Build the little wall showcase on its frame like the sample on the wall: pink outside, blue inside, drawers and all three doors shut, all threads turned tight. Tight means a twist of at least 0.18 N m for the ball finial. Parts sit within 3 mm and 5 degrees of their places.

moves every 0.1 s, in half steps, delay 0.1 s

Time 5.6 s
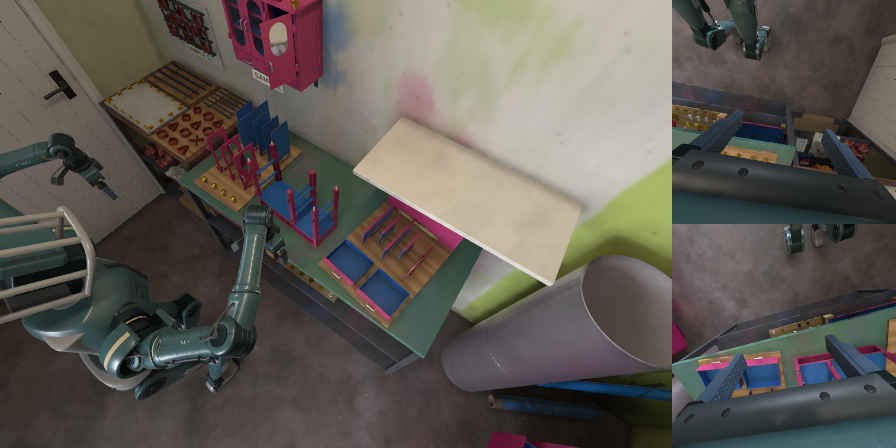C560 R453731358500600500423500563110e444688285 L295736423500600500422500563110e227692393

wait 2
R496504504501500501500
R490508510503502506500
R483512517506502508500
R476516524510504513500
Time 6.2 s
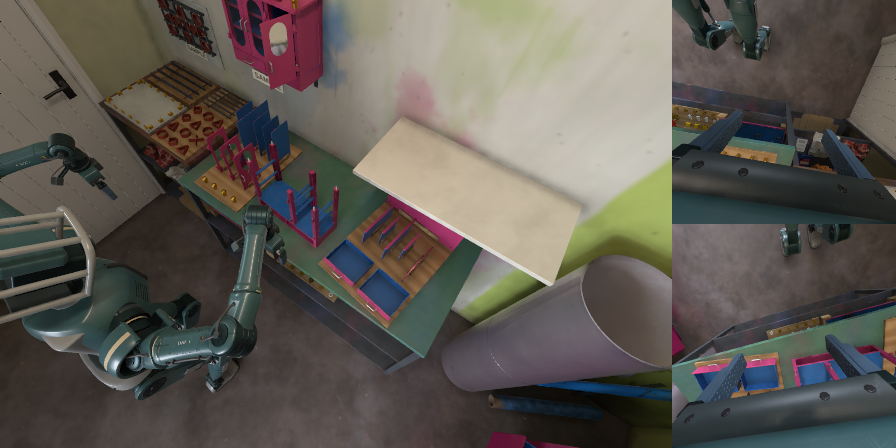C560 R451732360498600501423497564110e444688285 L295736423500600500422500563110e227692393

R468520530512506517500e513524507
R462524536513506521500e516530510
R454524542514508525500e514530511
R448522545516512529500e514534508
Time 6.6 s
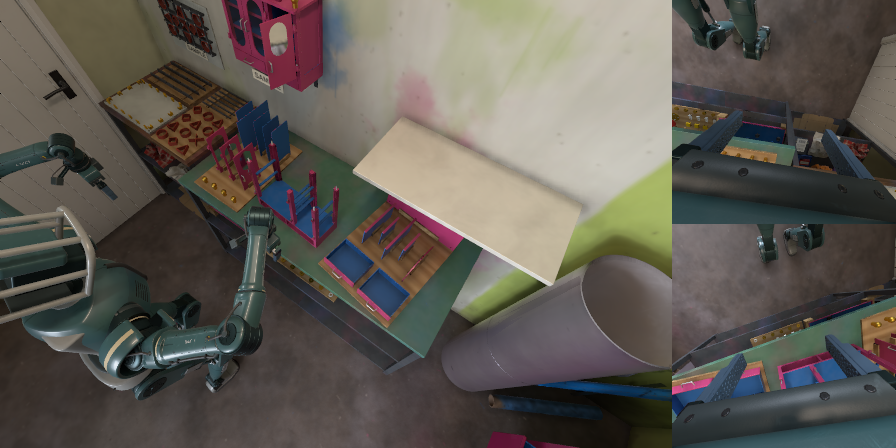C560 R444737367485598510427482566110e447693287 L295736423500600500422500563110e227692393

R441520546516514535500e516540507
R438516546518518539500e517544508
R436510549516520544500e517550505
R436502549515524548500e516552507
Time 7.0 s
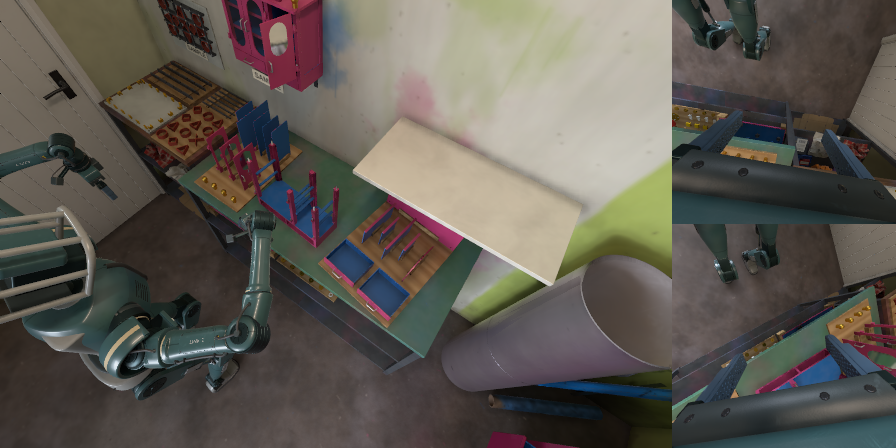C560 R431741377462589525443456570110e450701289 L295736423500600500422500563110e227692393

R438494549512526554500e514556503
R444486546512530559500e513558498
R452478543508534564500e511562494
R462468542505536566500e508562491
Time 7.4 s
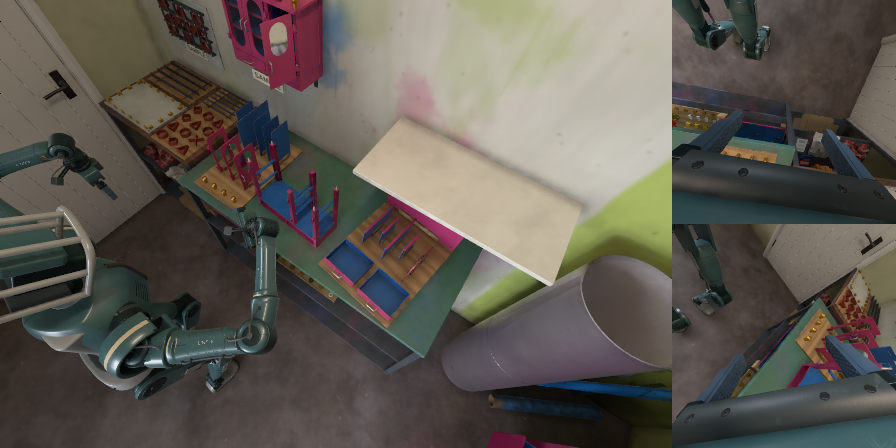C560 R419739387437565543482434573110e453712290 L295736423500600500422500563110e227692393

R476462539502536569500e506562489
R493460535498538574500e504566484 Le500504500
R512458531495540576500e500570480
R530460526494540581500e497566475
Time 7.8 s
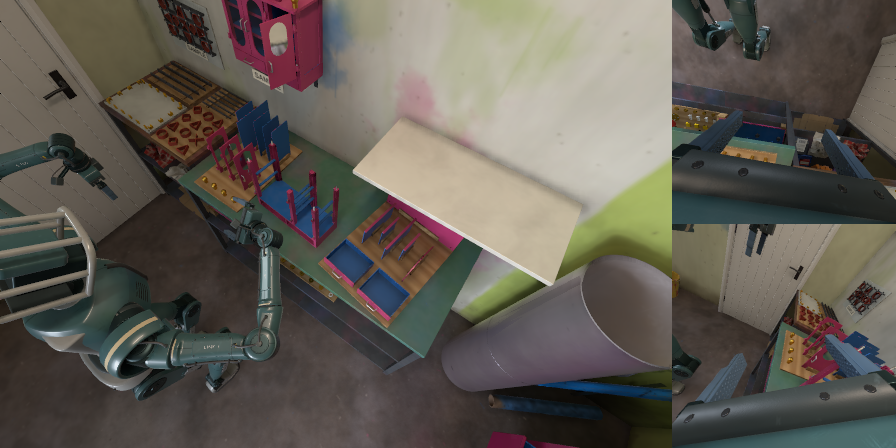C560 R415731396427528563537439570110e454726288 L295736423500600500422500563110e228692393

R547466521491540581500e494560472
R565474516487540582500e491560469
R579482507486538584500e488556466
R592496500487538585500e485554461
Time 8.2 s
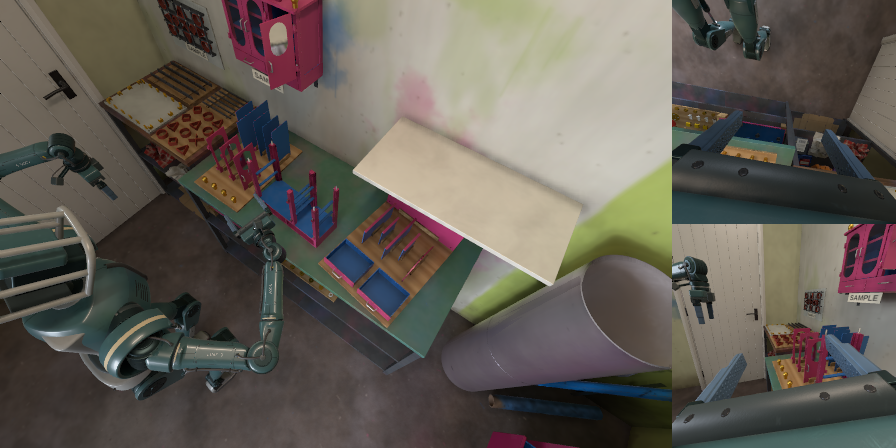C560 R428724400447490584585490552110e452742280 L295736423500600500422500563110e227692393

R600508494486538584500e482550461
R604520484486536584500
R607532476486536581500
R606546469487536579500
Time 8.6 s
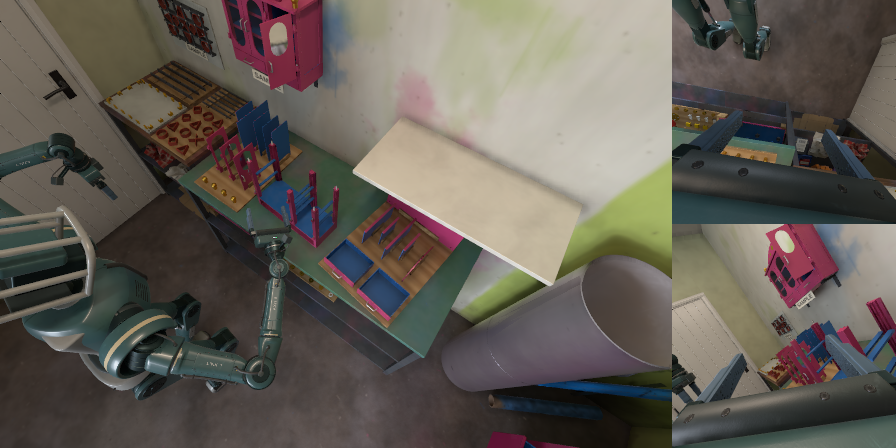C560 R451727397484478596583549525110e449751270 L295736423500600500422500563110e227692393

R603554460487536577500
R594562455488534572500
R588566449490532571500
R578570445491532567500
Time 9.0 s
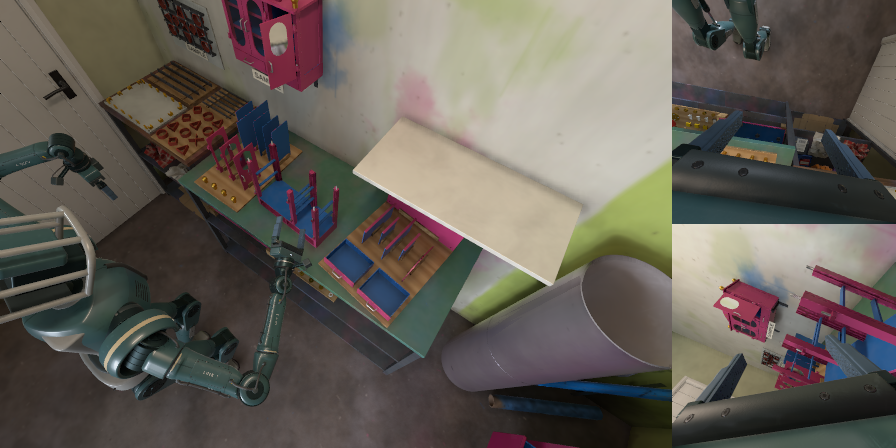C560 R469738389515486598553585504110e445755263 L295736423500600500422500563110e227692393

R567572443490532562500e480510461
R557572441491532558500e483502463
R547568440492530554500e483500466
R539566440494528550500
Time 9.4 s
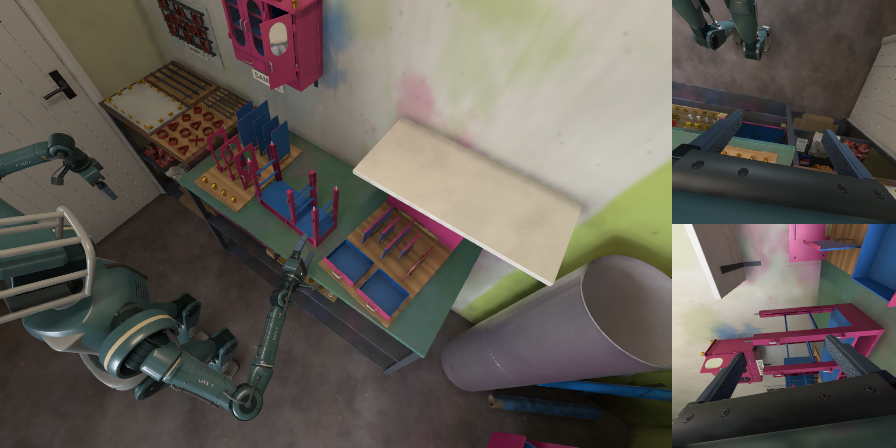C560 R483754376540505591508599491110e441757255 L295736423500600500422500563110e227692393

R533562443492526545500
R525556446493524541500
R518550450493524535500e487500479
R514544455493522530500e488504483
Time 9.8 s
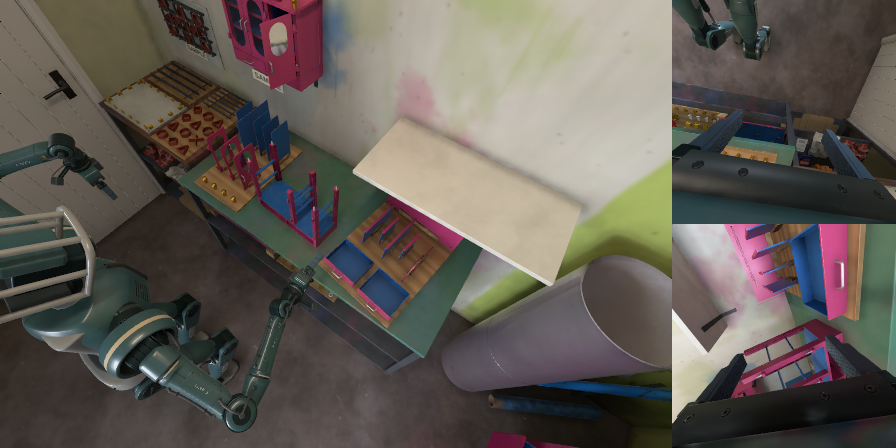C560 R490767364552525582473596488110e438756248 L295736423500600500422500563110e227692393

R509538462496518527500e490500485
R505532466496514521500e494494486
R502526472496512518500e494496489
R503520477497510514500e496498493
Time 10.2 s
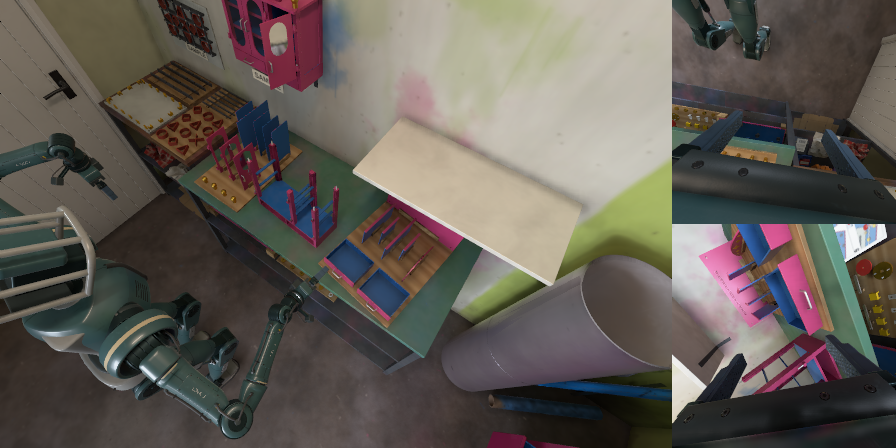C560 R491774356556538574455588489110e435756244 L295736423500600500422500563110e227692393

R503512486497508509500
R500510492497504506500
R500504497
R501500499500500500500
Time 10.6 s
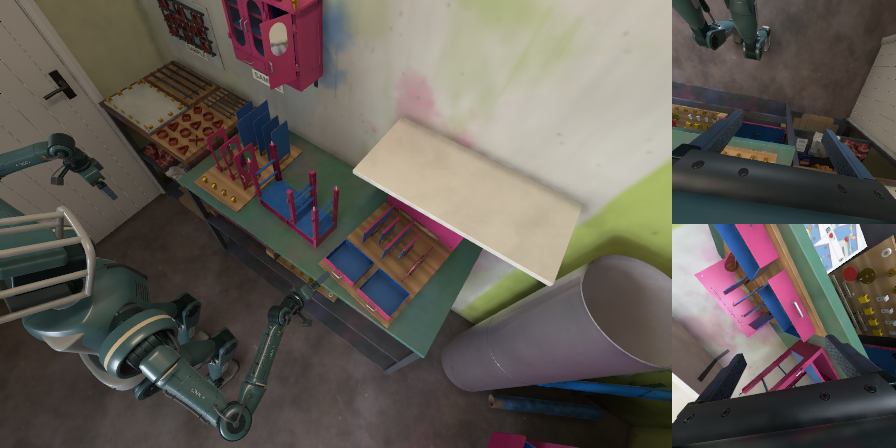C560 R492777353556543571448585490110e435755243 L295736423500600500422500563110e227692393

hold
R500500500
R499502499
R487508482494500506500
R471518464487500510500
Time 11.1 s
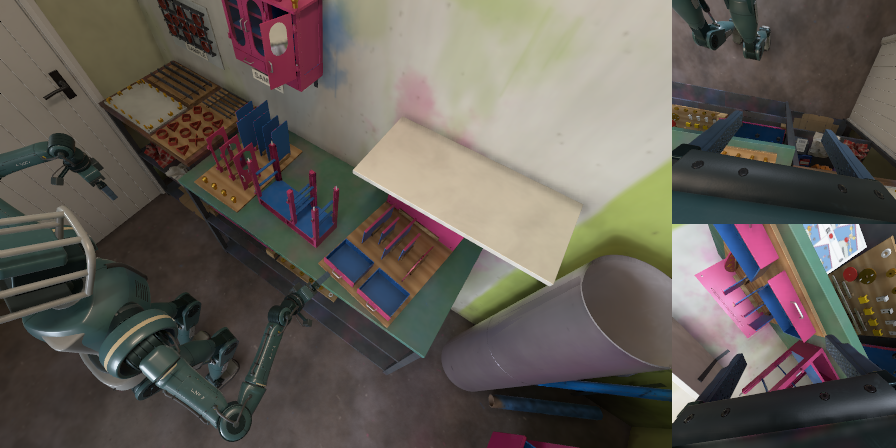C560 R492777353557542571449585490110e435755243 L295736423500600500422500563110e227692393

R454526444480500514500e481468459
R444534431476500519500e465488455
R437538422473500522500e456502457
R432540415471500524500
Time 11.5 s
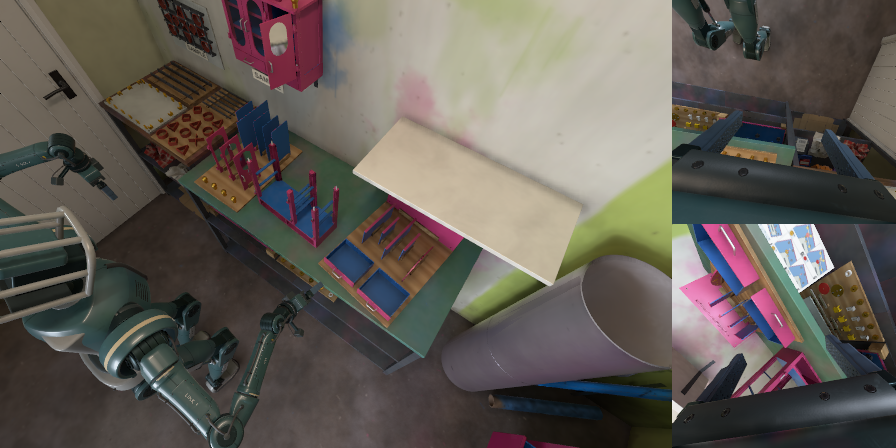C560 R483782342552557564440577480110e431749235 L295736423500600500422500563110e227692393

R430540412471500524500
R430540412468500524500
R430540412469500523500
R431538416471500524500e442528474
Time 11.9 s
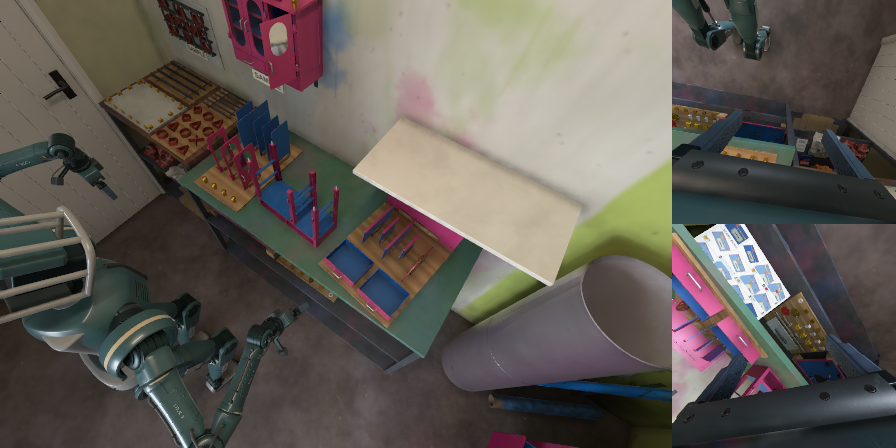C560 R468791323540577549428560465110e419751226 L295736423500600500422500563110e227692393

R442532430475500520500e447536485
R458522448483500514500e456534494
R476512471490500510500e475522498
R491506489
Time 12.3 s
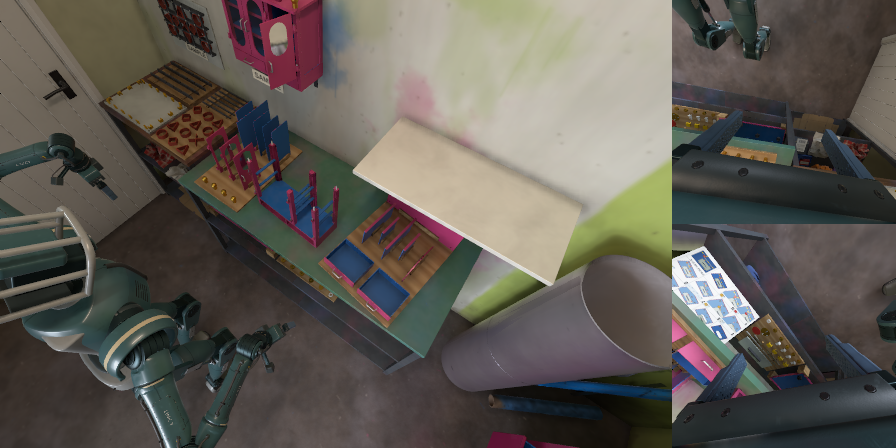C560 R455798308527590534420541456110e407758222 L295736423500600500422500563110e227692393

hold
hold
hold
R500492500e501494501 L500494500e501490499
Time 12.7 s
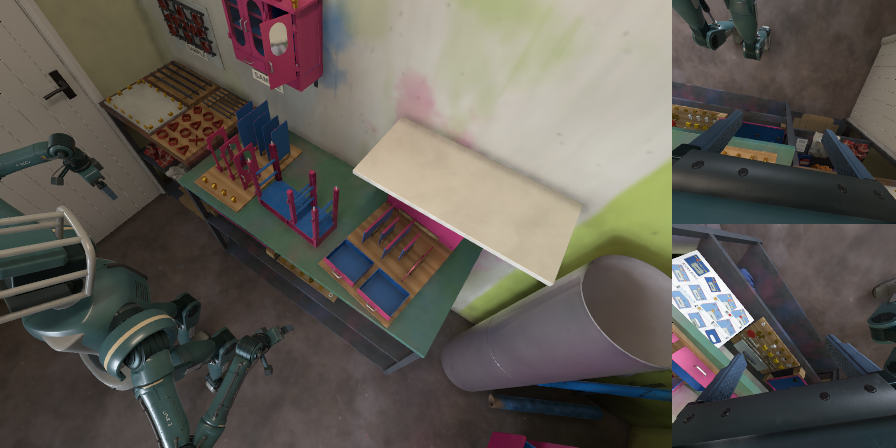C560 R455798307526591533420540455110e407759222 L295736423500600500422500563110e227692393

R500478500e500478500 L500478500e501476499
R500464500e500464500 L500464500e500464500
R500460500e500458500 L500460500e500460500
R500466500e500464500 L500468500e500466500
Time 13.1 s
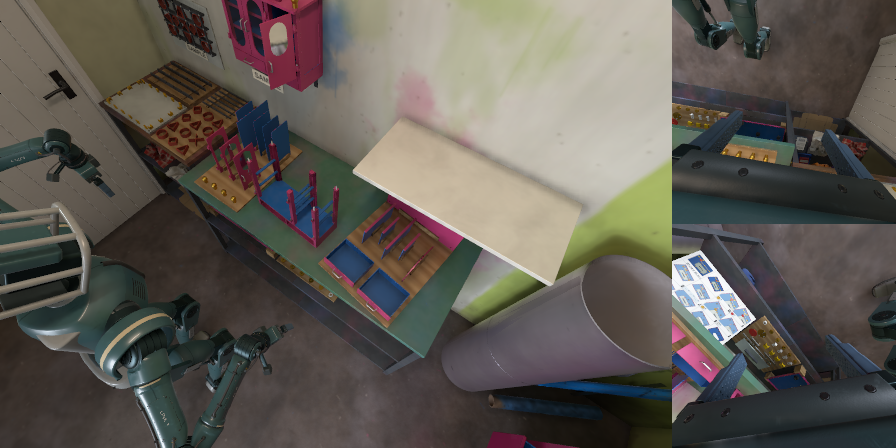C560 R455792307526591533420540455110e407754222 L295731423500600500422500563110e228688393

R500482500e500480500 L500482500e500480500
hold
hold
hold
B500499500
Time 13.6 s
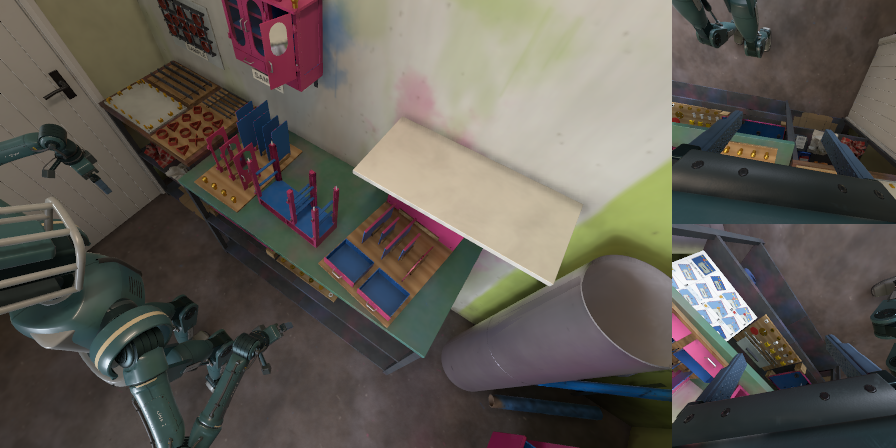C560 R455789307526591533420540455110e407750222 L295727423500600500422500563110e227683393

B501498500
B502495500
B503493500
B503490501
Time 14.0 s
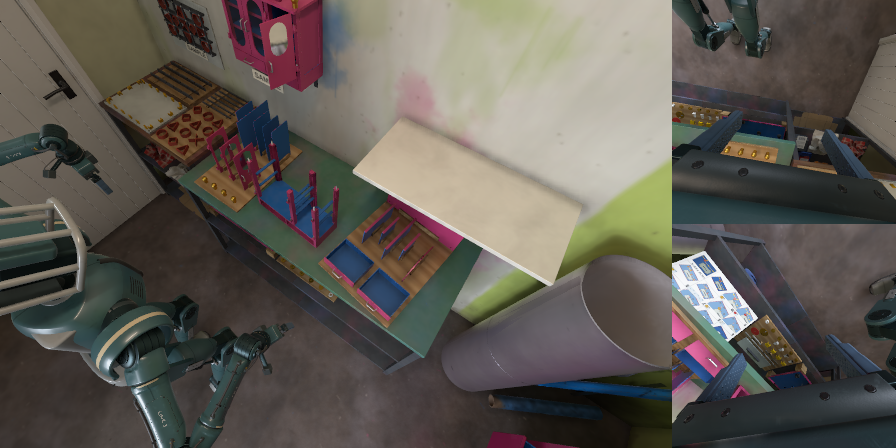C560 R457789306526591533420540455110e409750221 L297727423500600500422500563110e229683392

B504488501
B505486501
B506483501
B506481501
